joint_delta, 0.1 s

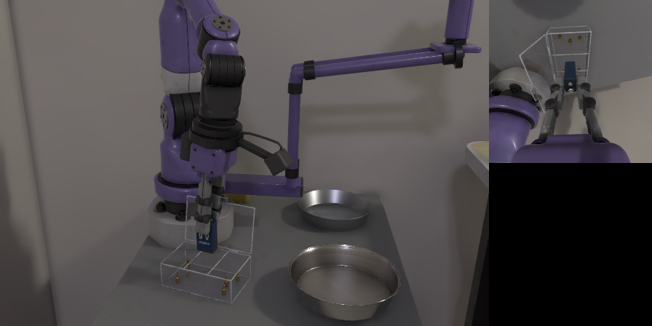R joints -30 -12 139 10 58 -52, 161 62 103, -4 -12 -99, 96 -27 0, 16. Camera 773 186 414, -93 -11 -35, -12 99 0

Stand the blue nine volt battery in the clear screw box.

R502503509501490498484
